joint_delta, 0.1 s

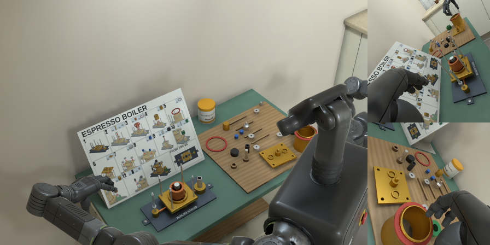R joints 87 127 -108 106 126 -39 -66, 206 -568 116, 9 -1 -100, 94 34 8, 84, tips 15 -12 123, 21 84 126, 5 89 119, -12 77 112, -18 34 63. L joints 78 22 -42 30 101 -99 -88, 594 193 209, -4 -28 -96, 10 95 -28, 96, tips 15 12 123, 21 -106 124, 4 -106 125, -13 -107 122, -28 -104 102. Torso joints 291. Base. Camera -147 727 1281, 45 -60 -66, -83 -56 -6

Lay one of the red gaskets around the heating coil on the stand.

R349477560587356664753505t500500500i500506501m500506503r500505504l500500500 L500499500498500500499500 B500500500
